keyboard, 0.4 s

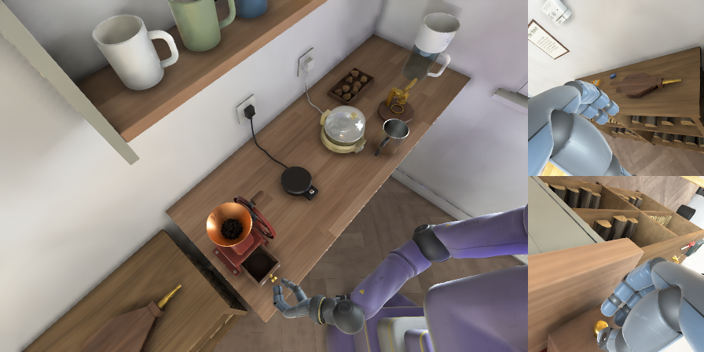R 4 809 78, -58 28 77, -62 46 -64, 12, tips 16 24 105, 26 51 107, 7 51 107. L 11 504 -111, 0 100 0, 100 0 2, 83, tips 17 11 104, 26 -92 107, 7 -92 107. Camera 857, -5 88 48, 100 5 0

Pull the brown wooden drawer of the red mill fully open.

R> d16 r55 s16 z50 thumb 1 -19 1 index 0 25 0 middle 0 26 1 L> a1 w1
